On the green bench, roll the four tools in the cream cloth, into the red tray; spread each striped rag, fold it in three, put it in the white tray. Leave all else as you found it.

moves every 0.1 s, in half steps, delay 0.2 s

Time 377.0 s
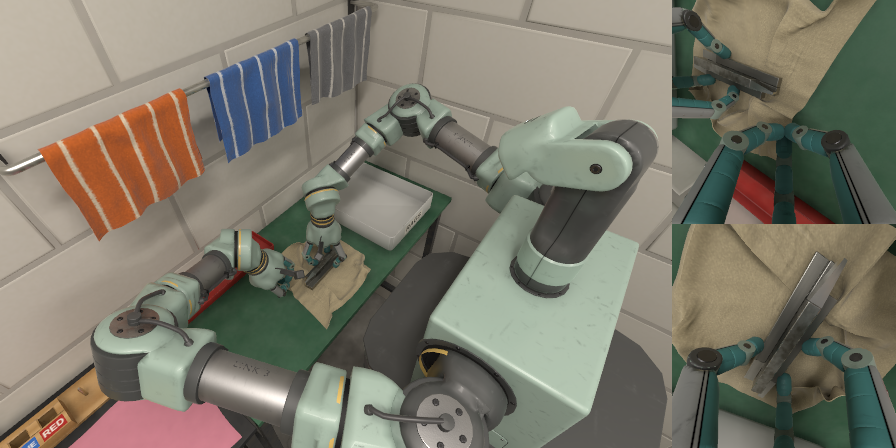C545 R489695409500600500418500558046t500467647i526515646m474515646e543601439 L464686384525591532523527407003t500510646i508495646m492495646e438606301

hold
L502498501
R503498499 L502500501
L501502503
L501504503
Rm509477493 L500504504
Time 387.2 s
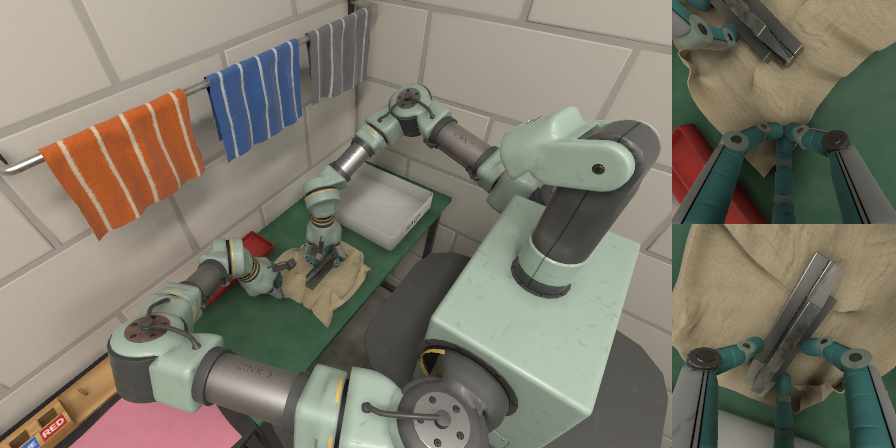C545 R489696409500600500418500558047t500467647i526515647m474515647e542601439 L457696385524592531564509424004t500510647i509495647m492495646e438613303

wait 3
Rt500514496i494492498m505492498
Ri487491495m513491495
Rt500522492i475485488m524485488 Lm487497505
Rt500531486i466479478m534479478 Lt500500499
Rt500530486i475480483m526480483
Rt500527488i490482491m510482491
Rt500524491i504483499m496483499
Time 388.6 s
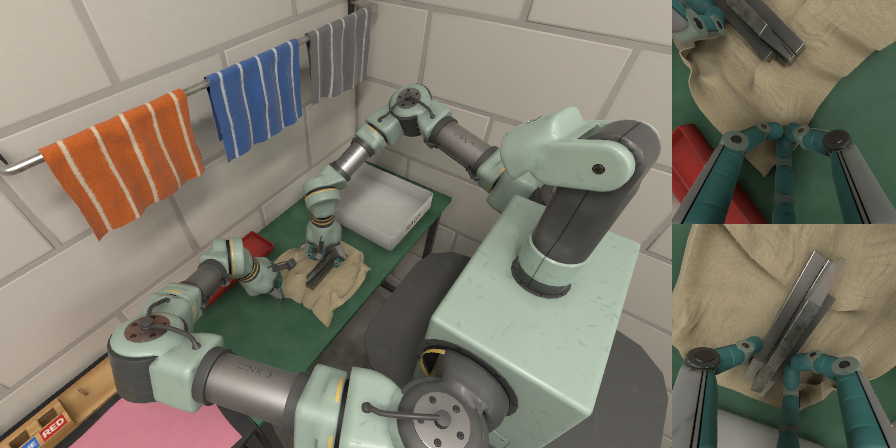C545 R489695409500600500418500558029t500464647i509513642m491513642e543601439 L457696385524592531564509424004t500510646i509495647m492495646e438613303

R503490499i508488500m492488500
R501488498t500523492i503485498m497485498
R501486498t500527489i499484495m501483495
R501486498t500525490
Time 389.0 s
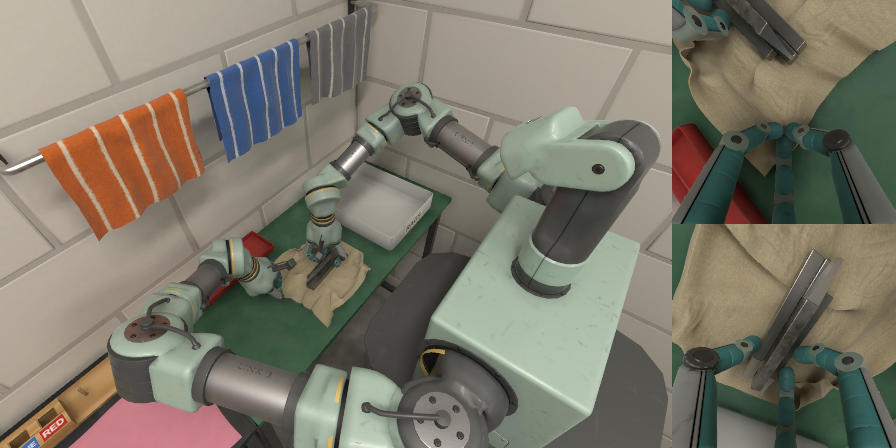C545 R489694409500600500418500558035t500464647i516512644m484512644e543600439 L457696385524592531564509424004t500510646i509495647m492496646e438613303

Rt500524491 Lm486496506
Rt500523492i485489490m515489490
Rt500524491i484488489m516488489
Rt500513496i488494494m512495494 Lm486496505
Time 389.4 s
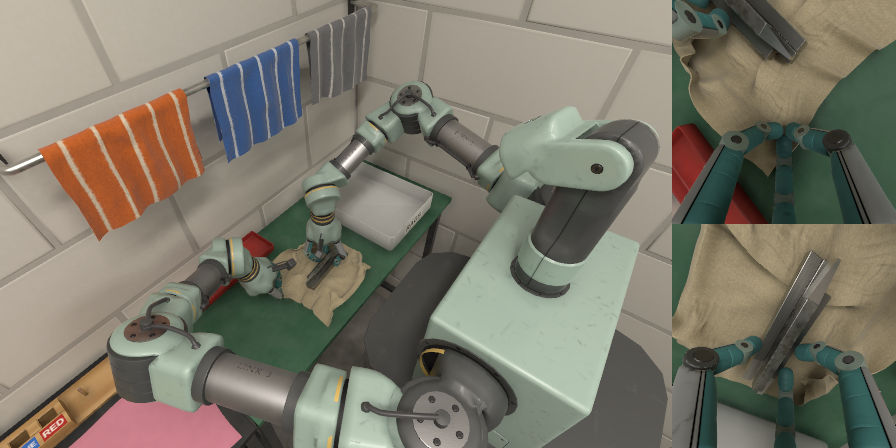C545 R488693410499600500418499558033t500467646i517511644m483511644e543599439 L457696385524592531564509424004t500510646i509495647m492496646e438613302

Rt500493505i517509508m482510508
Rt500490506i522511510m477512510
Rt500488506i523512509m475513509
Rt500496502i508504503m492505503 Lm486495505
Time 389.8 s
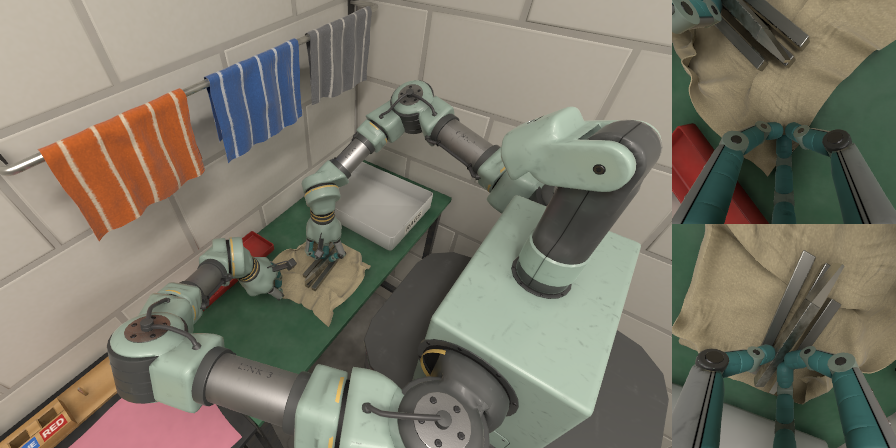C545 R489693409500600500418500558018t500478644i513508642m487508642e543599439 L457696385524592531564509424004t500510646i509495647m492496647e438613302

Rt500501500i499500500m501499500
Rt500503499i496498499m505497499
Rt500502499
Rt500495499i503502499m497502499
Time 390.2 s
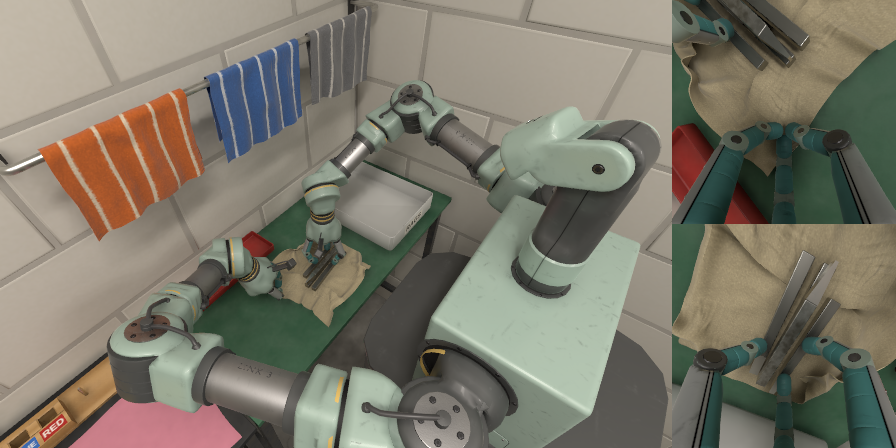C545 R489693409500600500418500558043t500472648i526515648m473515648e543599439 L457696385524592531564509424004t500510646i509495647m492495647e438613302

R500496500t500486499i512507499m489507499 Lm485495505
R500492500t500478500i519511500m481511500
R498490499500498500500t500478500i520511500m481511500
R498488499
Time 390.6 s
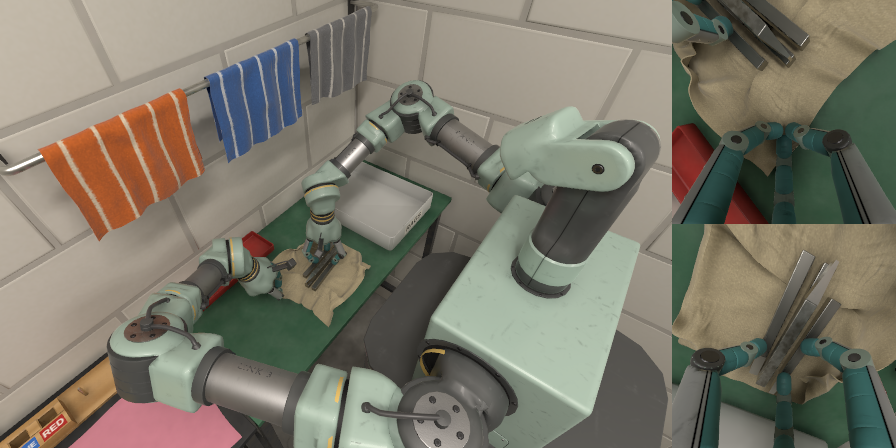C545 R489693409500600500418500558054t500464647i530517647m470518647e543599439 L457696385524592531564509424004t500510646i509495647m492495646e438613303

R498488499
R496490500500498500500
R496492500i501501500
R496496500
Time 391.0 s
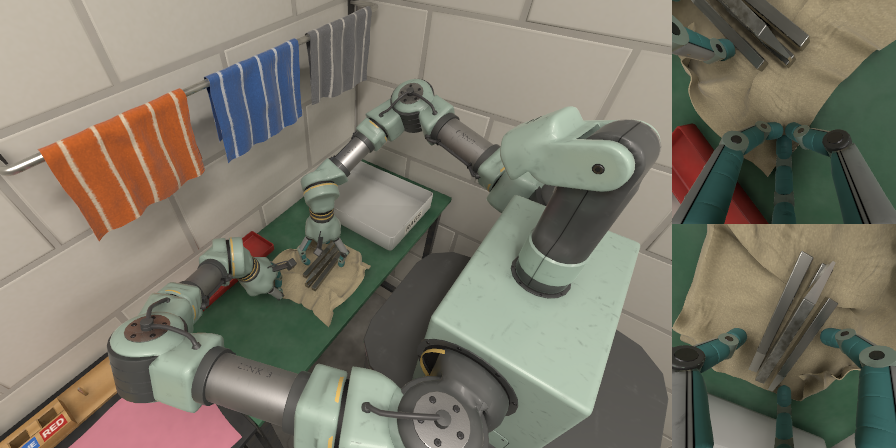C545 R488691410500600500418500557091t500446647i546526647m454527647e543598438 L457696385524592531564509424004t500510646i509495647m491495646e438613303

R496496500
R496498500
R494498500
R496500500
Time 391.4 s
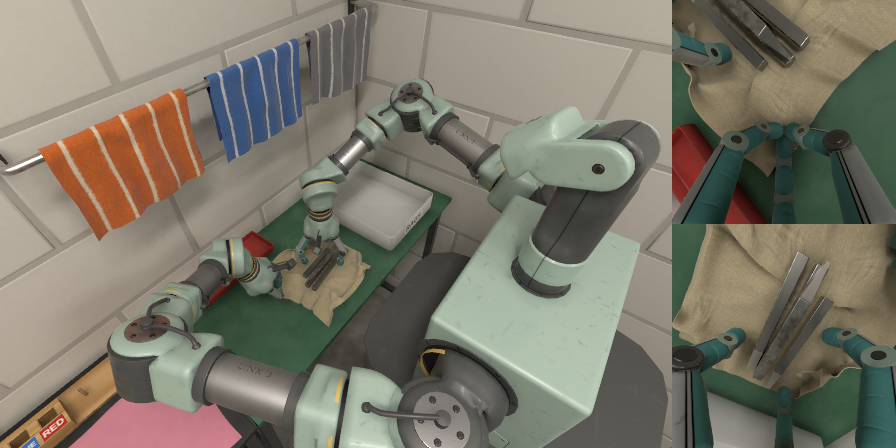C545 R487691410500600500417500556092t500446647i547527647m454527647e543598438 L457696385524592531564509424004t500510646i509495647m491495646e438613303

R496500498
R498500499
Lm485494506
hold
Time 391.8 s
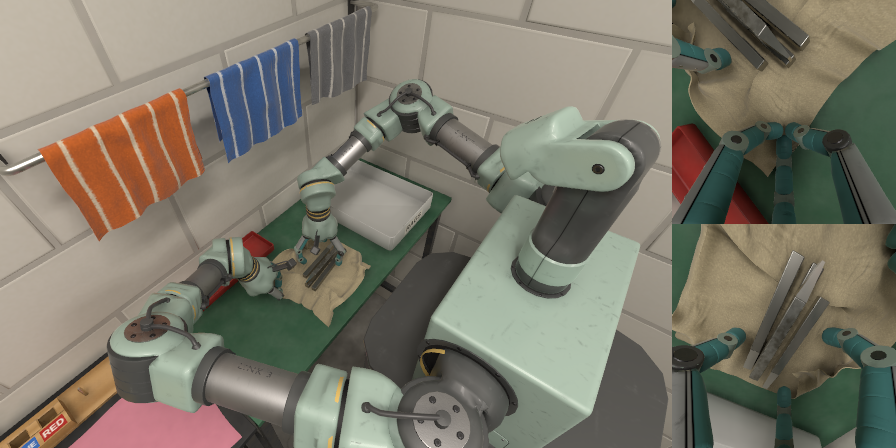C545 R486691410500600500417500556092t500446647i547527647m454527647e542598438 L457696385524592531564509424004t500510646i509495647m491495646e438613303

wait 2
R500502500
R500506500
R501510498
R501512498
R501512498
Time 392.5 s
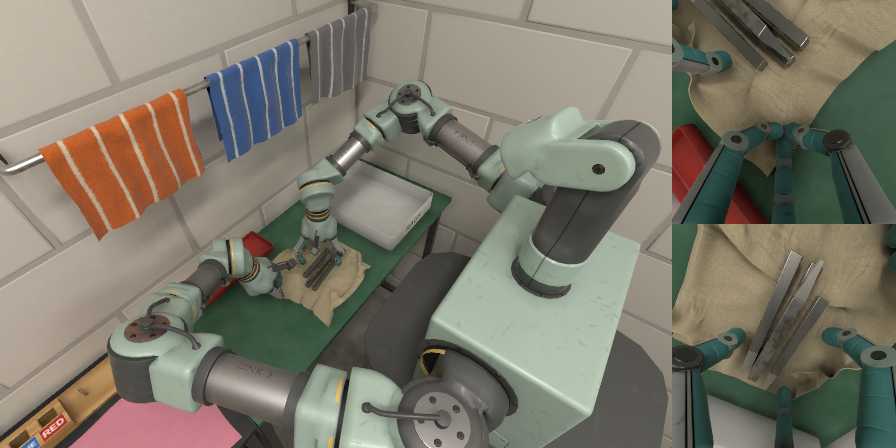C545 R486692410500600500417500556092t500446647i547527647m454527647e542599438 L457696385524592531564509424004t500510646i509495647m491495647e438613303

R503512499
R503512499
R501510498
R500508500
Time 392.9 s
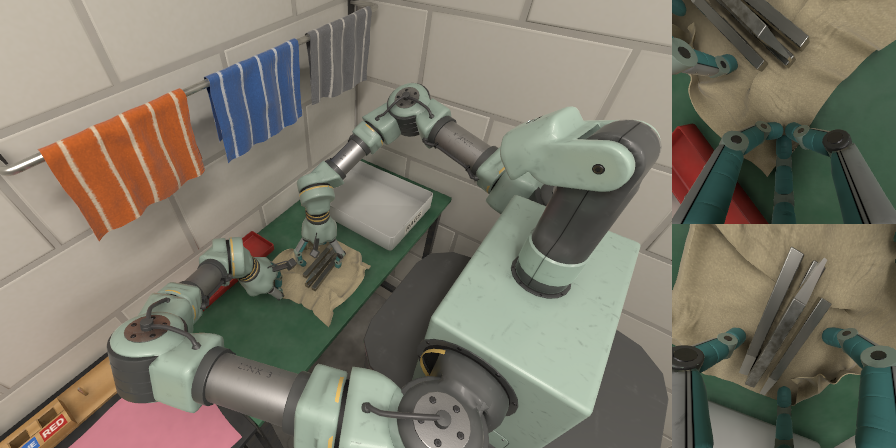C545 R486694410500600500417500556092t500446647i547527647m454527647e541601438 L457696385524592531564509424004t500510646i509495647m491495647e438613303

R500504500
hold
R501500498
hold
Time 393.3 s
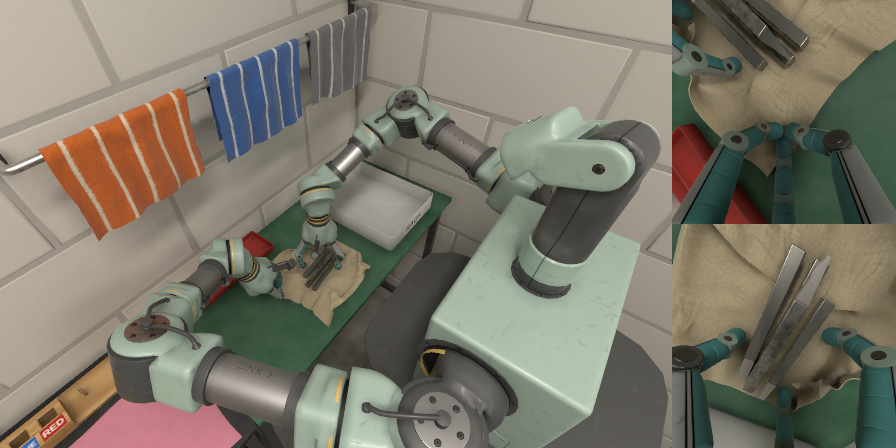C545 R486696410500600500417500556092t500446647i547527647m454527647e541602437 L457696385524592531564509424004t500510646i509495647m491495647e438613303

hold
Rt500503500i498499500m502499500
R503498499t500505500i494497500m505497500
Rt500502500i498499500m502499500
Rt500505499i493496499m507496499
Rt500499500i501501500m499500500
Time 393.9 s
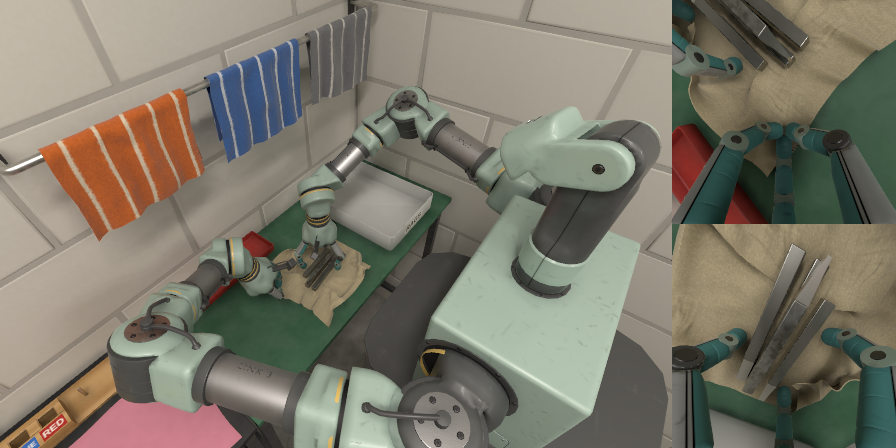C545 R486696410500600500417500556086t500449647i544526647m456526647e541602437 L457696385524592531564509424004t500510646i509495647m491495647e438613303

Rt500502500i498499500m502498500
R503498497i501500500m499500500
Rt500502500i498498500m503499500
Rt500508499i489494498m511494498
Rt500502500i497499500m503499500
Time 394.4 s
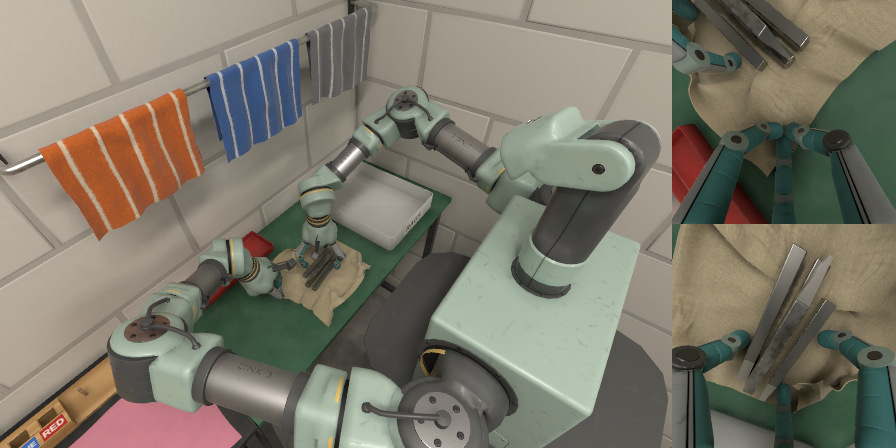C545 R486696410500600500417500556081t500451647i542524647m458524647e541602438 L457696385524592531564509424004t500510646i509495647m491495647e438613303

Rt500501500i500501500m499500500
Rt500501501i502501501m498501501
R503498497t500502500
Rt500501500
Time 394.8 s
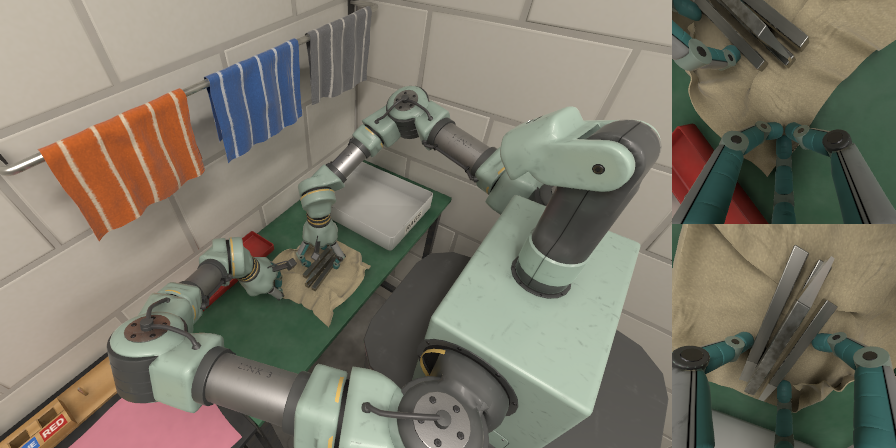C545 R486696410500600500417500556074t500454647i539523646m462522646e541602438 L457696385524592531564509424004t500510646i509495647m491495647e438613303

R503498497t500507499i491495499m509495499 Lm486495506
Rt500514497i481489495m519489495
Rt500522495i473484491m527484491
Rt500498501i504502501m496502501 Lm485495505
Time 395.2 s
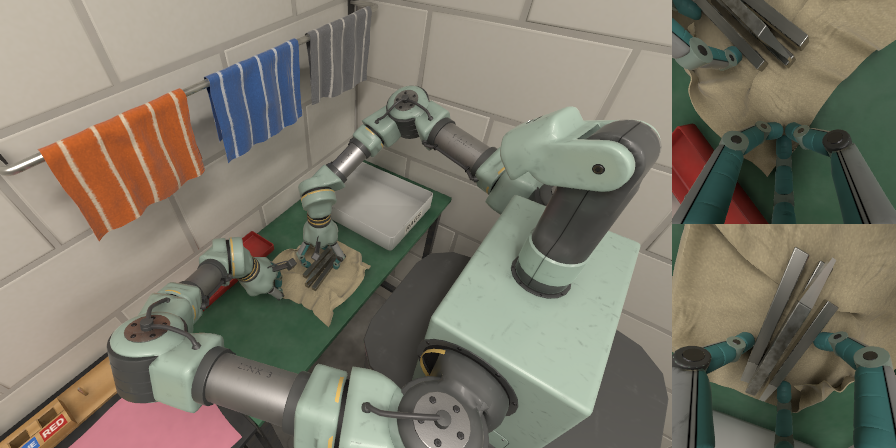C545 R487696409500600500417500556059t500461646i531519646m469518646e541602438 L457696385524592531564509424004t500510646i509495647m492495647e438613302

Rt500497502i511505504
R503496499t500496501i517507504m483505504
R503498497t500499501i507503502m491503502
Rt500500499i501501500m499500500
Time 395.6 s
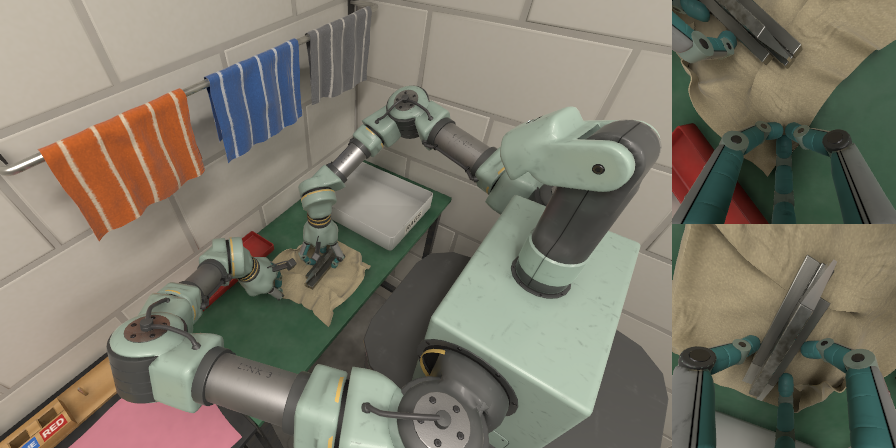C545 R487696410500600500417500556058t500461647i531518646m469519646e541602438 L457696385524592531564509424004t500510646i509495647m492495647e438613302

Rt500501500i499499500
hold
Ri499499500
Rt500506499i492495498m508496499
Rt500503500i497499500m502499500
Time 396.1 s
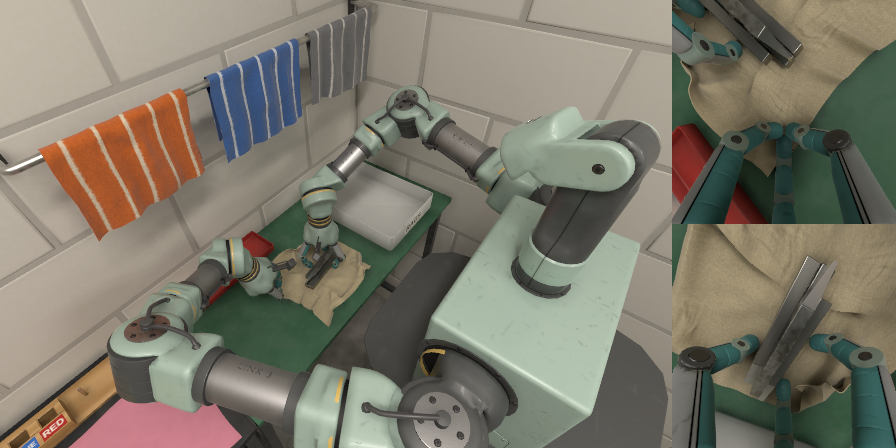C545 R487696409500600500417500556063t500461647i534520647m465519647e541602438 L457696385524592531564509424004t500510646i509495647m491495647e438613302

Rt500505499i494497499m506497499
Rt500511497i488493496m512493496
R503498497t500518494i480488492m521488492
hold
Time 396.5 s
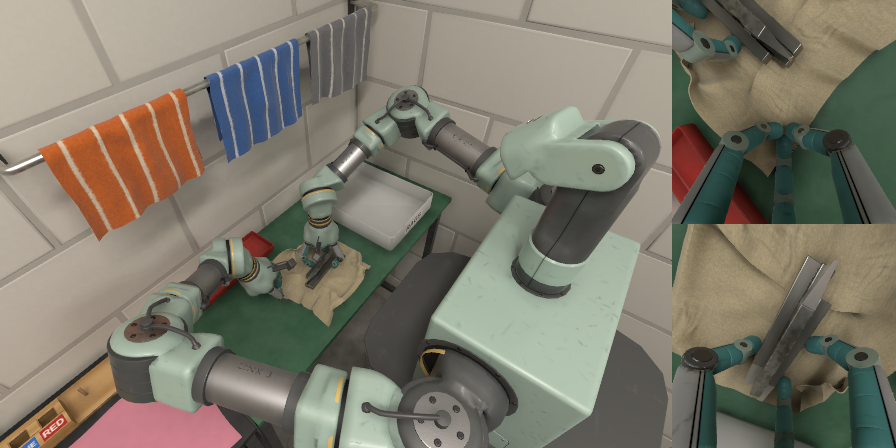C545 R487696409500600500417500556054t500464647i529517646m470518646e541602438 L457696385524592531564509424004t500510646i509495647m491495647e438613303

Rt500501500i507502502m494500502
Rt500501501i512502504m488502504
Rt500501500i505498503m495497503
Rt500506499i491493498m508493498
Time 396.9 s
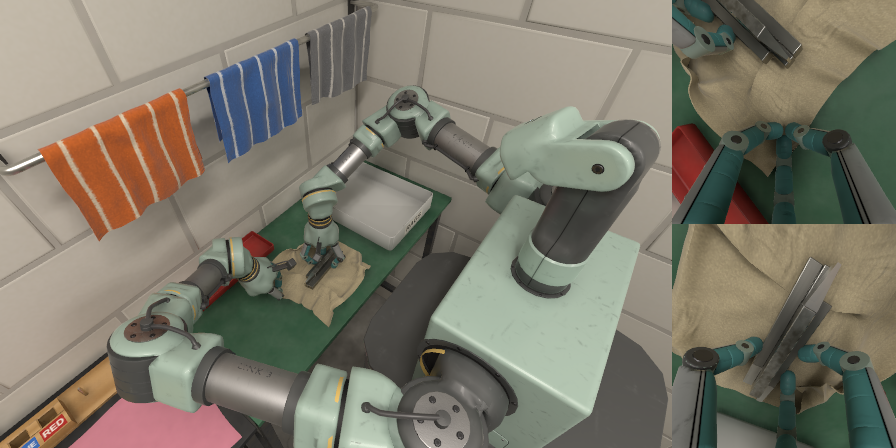C545 R487696409500600500417500556043t500465646i521516644m480517644e541602438 L457696385524592531564509424004t500510646i509495647m491495646e438613302

Rt500511497i479489492m520488492
Rt500515495i477489489m522488489
Rt500504499i507501501m493500501
Rt500505500i514504504m486503504
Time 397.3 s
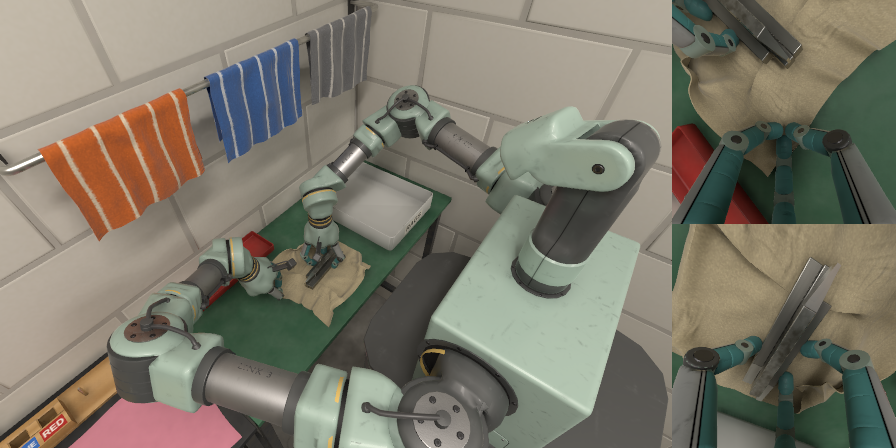C545 R487696409500600500417500556038t500465647i517515644m483515644e541602438 L457696385524592531564509424004t500510646i509495647m491495646e438613302

Rt500506500i519504505m482504506
Rt500507500i515502503m485502504
R501498498t500507499i510499501m490498502
Ri506497501
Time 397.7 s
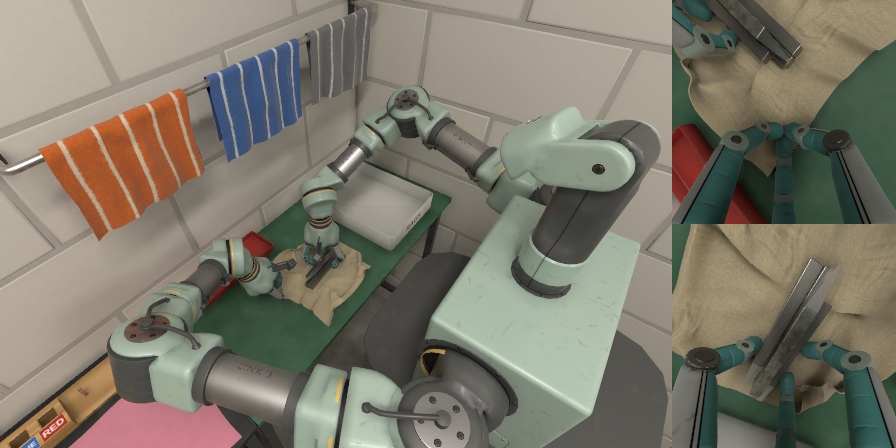C545 R487696409500600500417500556050t500466647i527518647m473519647e541601438 L457696385524592531564509424004t500510646i509495647m491495647e438613303

Rt500506498m497496499
Ri500496500m499495499
Rt500507498i498496499m500495499
Ri497496499m502494499
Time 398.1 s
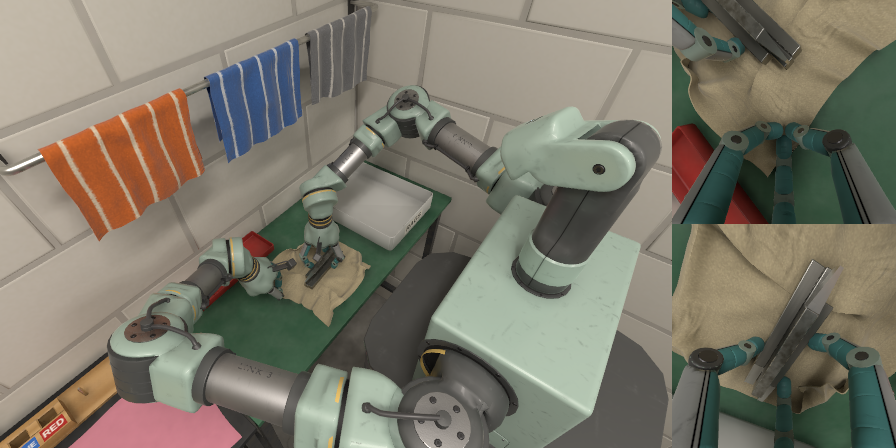C545 R487696409500600500417500556056t500467647i533518648m467519648e541601438 L457696385524592531564509424004t500510646i509495647m491495647e438613303

Rt500504499i497498499m502497499 L502502496t500503501i503498500m482493505
Rt500508498i490495497m509495497 L502498496m481492505
Rt500515495i481490493m518490493 L500492496
Rt500522491i474485488m526485488 L500484496t500501500
Rt500523491i477485489m523485489 L499478493t500507500i506497500m480491502
Rt500520493i486487493m514487493 L497474492499500502500t500510500i509495500m479491500
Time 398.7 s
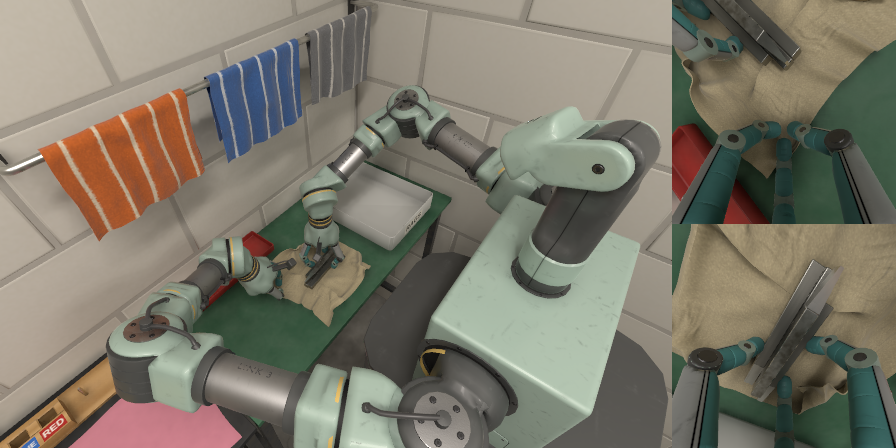C545 R487696409500600500417500556046t500468647i524517645m475518645e541602438 L457695385524592530564508424013t500513647i511493647m485491648e438612302

R503494499t500502500i510498504m490498504 L497472488497498503500
Rt500503500i513498505m487499505 L496472483494498504500i505497500m502500498
R503494499i514498504m485498505 L499472478491496505500m512504498
Rt500505498i510499502m489499503 L498474473491496505500m515505498
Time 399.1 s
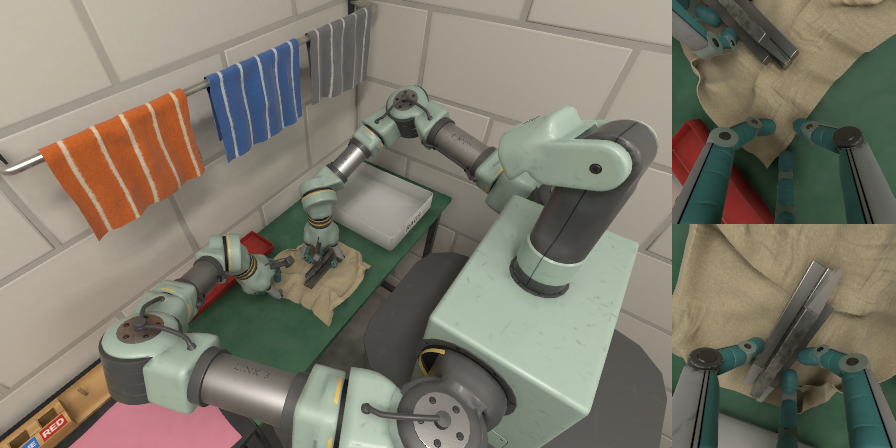C545 R487696409500600500417500556039t500467647i518517644m483517644e541601438 L456691384523593529564508424040t500522647i519489647m464483649e438609301

R502494496t500506498i507497501m492497501 L498474469491496505500
Rt500507498i505496501m496496501 L499478467491496505500m505502499
R500494496t500507498i503495500m498495500 L501480468491496507500t500508500i507496500m496498500
R500494496t500508498 L506486470491496507500t500513500i511493500m490495500
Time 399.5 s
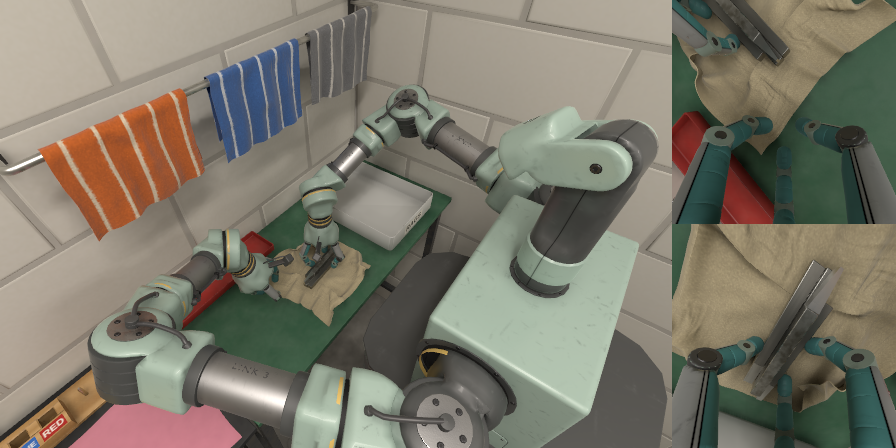C545 R487695409500600500417500556053t500467647i530518648m469518648e541601438 L455687378519595525566506425031t500523647i520489647m479487647e438604298

R498494495t500509498i500494499m501495499 L509488473491498505500
R498494495i499494499m502494499 L513492475494500504500i507496500
R497496492500502500500t500510497i498493498m503494498 L514492478494500504500
R497496492t500511497m504493498 L517494479
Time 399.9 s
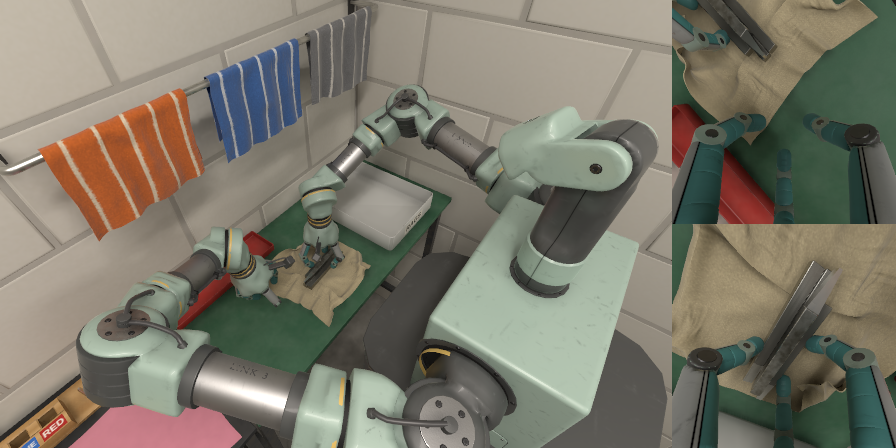C545 R487695408500600500417500556053t500467647i530517648m469517648e541601437 L455685374516597521567505426052t500535647i529483647m471483647e438600297

R498496490i497493498 L520494478497500503500
R496496490502502501500t500512496i496493498m505493497 L521494476497500503500
R496496490t500513496i496492498 L523494475497500503500
R495496487i495492498m506492497 L525494476497500503500
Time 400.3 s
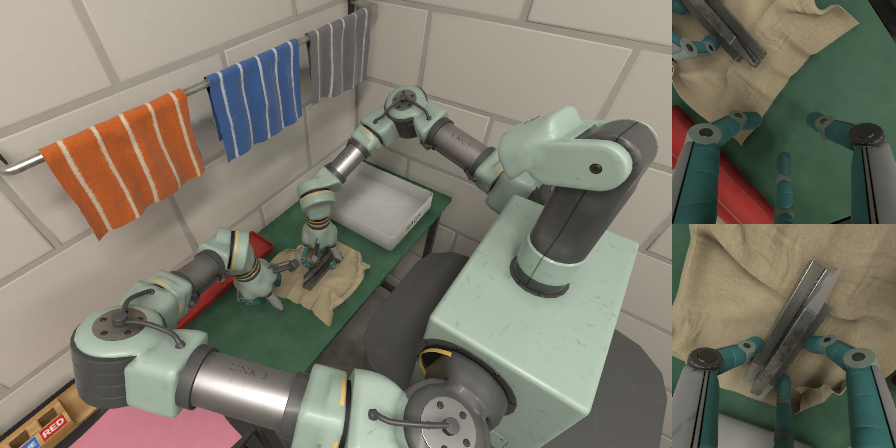C545 R486695407500600500418500557052t500467647i530517647m470517648e540601437 L458684370514597518567504426056t500536647i531482647m469482647e438598296

R495494487500502500500t500514496i494491498m507492497 L528496475497500503500
R493494486i494491497m507491497 L528496475497500503500
R493496486500502500500t500515495i493491497 L529496473495500502500
R493496486500502500500m508491497 L528496475495500502500
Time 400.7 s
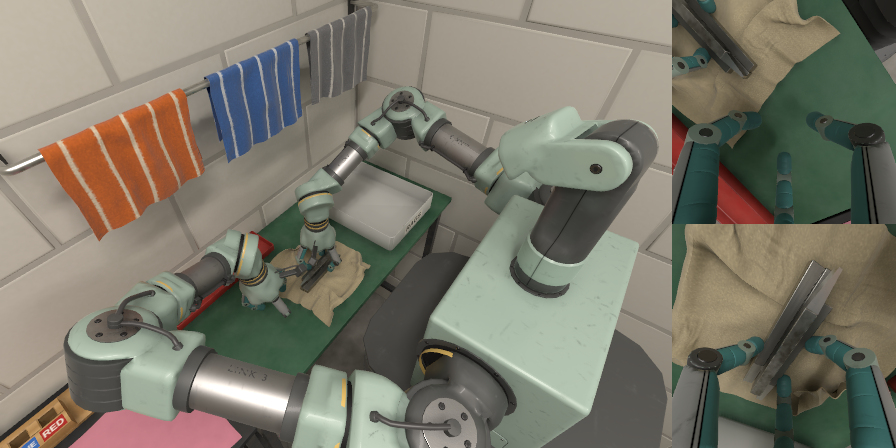C545 R485695405500600501418500558051t500467647i529517647m471517647e538601435 L462684366512598516567504426056t500536647i531482647m469482647e438596294

R495496487t500516495i492490497m508490497 L526496479
R496496490 L522498483
R499496491t500517494i491489496m508490496 L516498487499500502500
R500496494t500518494m508490496
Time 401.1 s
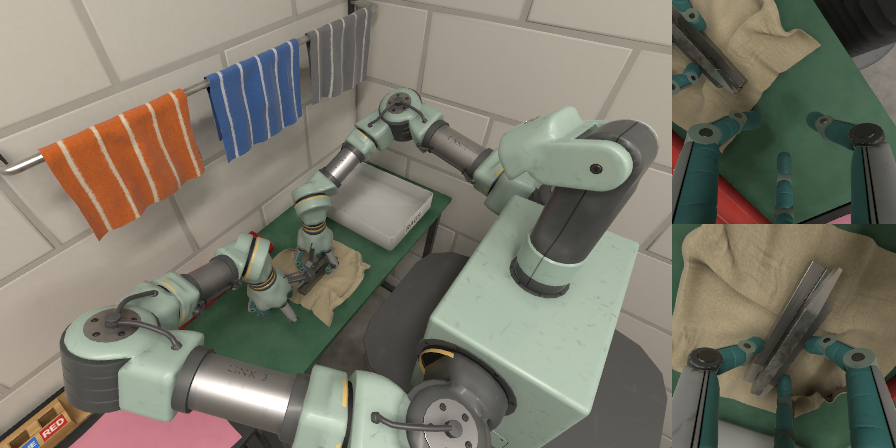C545 R483695403500600501419500559050t500467647i529517647m472517647e536601434 L466684362511598514567503426056t500536647i531482647m469482647e438595294

Ri491489496m509489496
Rt500519494i490489496
Ri490488496
Rt500520493
